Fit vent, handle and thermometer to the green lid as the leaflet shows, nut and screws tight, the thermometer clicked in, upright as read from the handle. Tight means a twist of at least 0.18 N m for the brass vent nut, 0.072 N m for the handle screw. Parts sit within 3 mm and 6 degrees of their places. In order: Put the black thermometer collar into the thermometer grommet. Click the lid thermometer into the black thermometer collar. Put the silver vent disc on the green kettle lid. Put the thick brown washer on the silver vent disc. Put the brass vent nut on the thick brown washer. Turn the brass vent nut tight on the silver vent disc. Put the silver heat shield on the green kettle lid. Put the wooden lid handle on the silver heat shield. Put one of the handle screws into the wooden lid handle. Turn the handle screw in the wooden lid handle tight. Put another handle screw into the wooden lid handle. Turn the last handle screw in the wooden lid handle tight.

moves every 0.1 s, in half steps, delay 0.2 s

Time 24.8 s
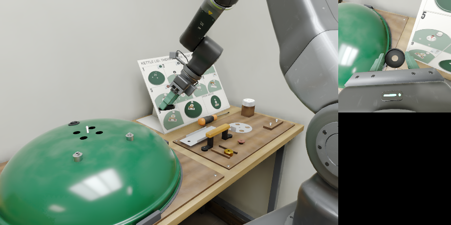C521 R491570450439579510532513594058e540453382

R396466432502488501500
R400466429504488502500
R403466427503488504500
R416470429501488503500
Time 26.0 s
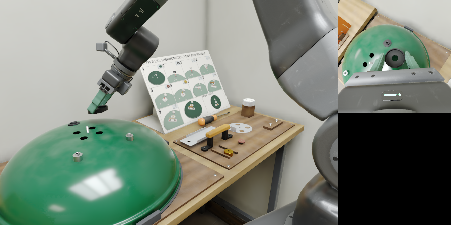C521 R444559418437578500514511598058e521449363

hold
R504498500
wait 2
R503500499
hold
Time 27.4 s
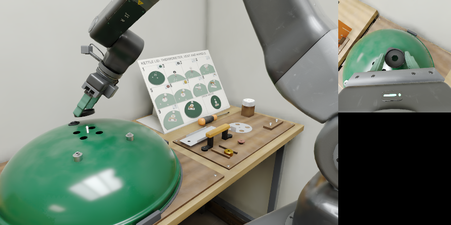C521 R433561415438578500514511598058e516452362

R486512492
R498514495
R504514497
R504512497
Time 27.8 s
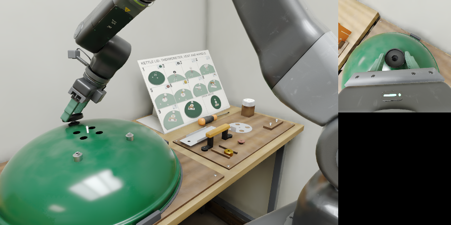C521 R426564414438578501514510599058e510455361

R504510497
hold
hold
R503500499500498500512
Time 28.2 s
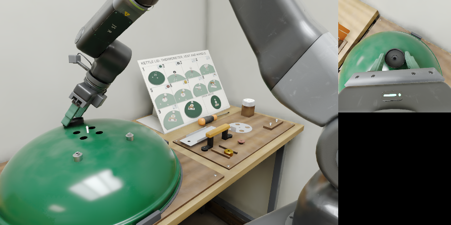C521 R426566413437578501514510599058e509456362

R503498499
hold
hold
hold
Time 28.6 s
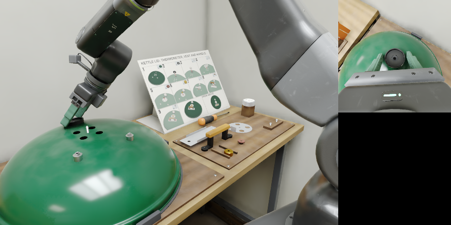C521 R426566413437578501513510599070e509456362

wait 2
R501478503
R501458507501500498500
R512444520509494496500
R527444535520486493500
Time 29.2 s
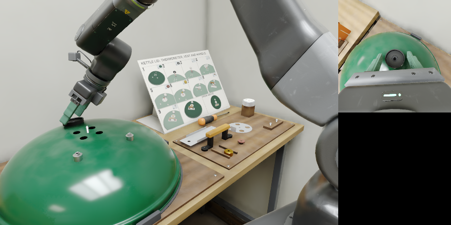C521 R426564414438578501513510599070e510455362

R553472554530474487500
R575502568540464481500
R584516571544460478500
R585512569543460476500
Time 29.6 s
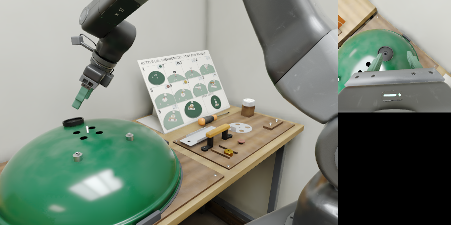C521 R434556423444582506498491600070e515452361

R587508566542460473500
R588508564539458471500
R587506561536456472500
R587506559534456471500
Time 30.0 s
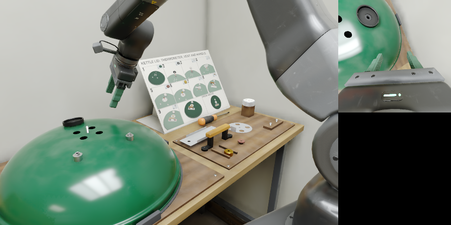C521 R453559438457588518464464586070e519451365

R588502555532456467500
R588500552530454466500
R587500550526454464500
R588500548525454463500
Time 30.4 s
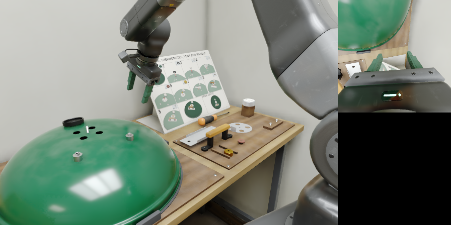C521 R473560452470591528429459557070e524451369

R586500547523454462500
R584498546521454461500
R583498545518454462500
R582498542515454460500
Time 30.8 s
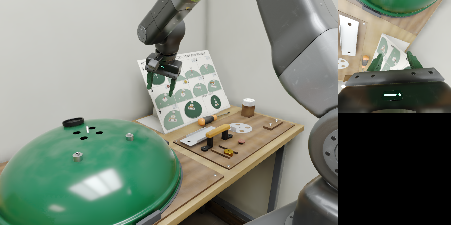C521 R492560462485592536405476520070e528451372

R581498540513454459500
R579500539511454458500
R577500538510452457500
R576500537505452457500
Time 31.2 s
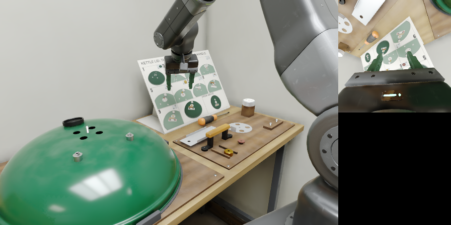C521 R510560472498590543402506483070e533452376

R575500534503454456500
R573500533503456456500
R571500532501454457500
R571502532499454456500
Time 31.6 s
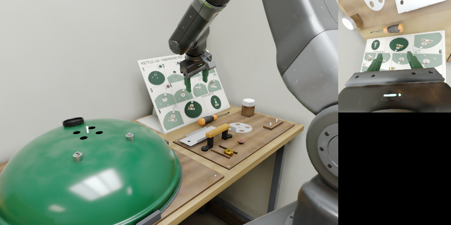C521 R526560480511587548421537451070e537453381

R570502531497456455500
R566504529494456456500
R565506526493456455500
R565506526491456454500
